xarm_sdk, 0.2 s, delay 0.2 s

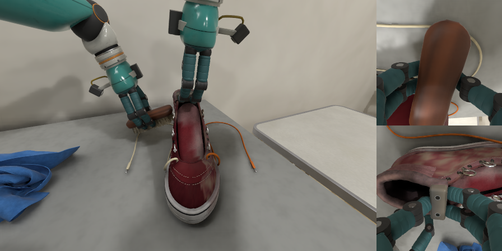R 511 -84 949, 16 12 -98, -99 7 -15, 12, tips 0 -15 145, 12 14 145, -12 12 145. L 598 3 856, -5 -37 -93, 99 -11 -1, 27, tips 0 21 145, 12 -22 146, -12 -26 146. Base. Head -12 30. Camera 197 -20 1061, 85 -18 -50, -21 -98 0
right.set_servo_cartesian([511.1, -84.3, 949.4, -171.3, 7.5, -92.7])
right.set_gripper_position(78)
right.move_thumb(0.0, -15.4, 145.2)
right.move_index(11.5, 14.2, 145.4)
right.move_middle(-11.5, 12.3, 145.3)
left.set_servo_cartesian([598.3, 2.9, 856.1, -179.6, 21.9, 83.8])
left.set_gripper_position(185)
left.move_thumb(0.0, 20.5, 144.7)
left.move_index(11.5, -22.1, 146.0)
left.move_middle(-11.5, -26.1, 146.2)
base.move(0.0, 0.0, 0.0)
head.move(-12.0, 30.1)

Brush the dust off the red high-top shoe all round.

right.set_servo_cartesian([508.5, -82.1, 948.0, -171.5, 7.5, -92.1])
right.set_gripper_position(0)
right.move_thumb(0.0, 17.0, 126.8)
right.move_index(11.5, -10.0, 133.6)
right.move_middle(-11.5, -10.0, 133.2)
left.set_servo_cartesian([563.8, 8.2, 856.5, -179.7, 21.9, 86.5])
left.set_gripper_position(84)
left.move_thumb(0.0, -7.9, 131.3)
left.move_index(11.5, 3.9, 134.9)
left.move_middle(-11.5, 5.2, 134.0)
base.move(-0.1, 0.0, 0.0)
